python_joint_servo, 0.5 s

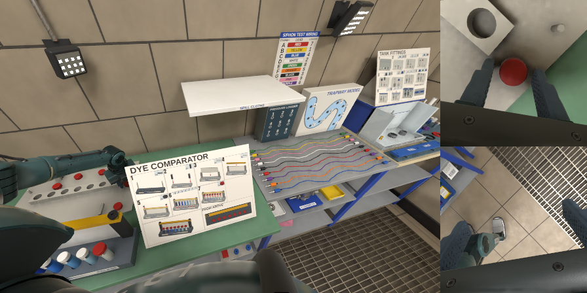R joints -67 48 21 135 -149 52 -152, 201 -368 864, 33 1 -94, -2 -100 -1, 110. L joints 54 65 -86 66 72 -53 71, 449 560 829, 11 21 -97, 87 -49 -1, 46. Torso joints 501. Base. Head 15 40. Camera 111 22 1438, 74 20 -64, 26 -97 0
right.servo_j([-1.163, 0.843, 0.358, 2.357, -2.605, 0.908, -2.647])
right.gripper.move(0.110)
left.servo_j([0.947, 1.137, -1.499, 1.157, 1.256, -0.922, 1.231])
left.gripper.move(0.046)
torso.move(0.501)
base.move(0.000, 0.000, 0.000)
head.move(0.262, 0.700)

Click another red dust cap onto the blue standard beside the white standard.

left.servo_j([0.937, 1.132, -1.499, 1.154, 1.247, -0.905, 1.241])
left.gripper.move(0.006)
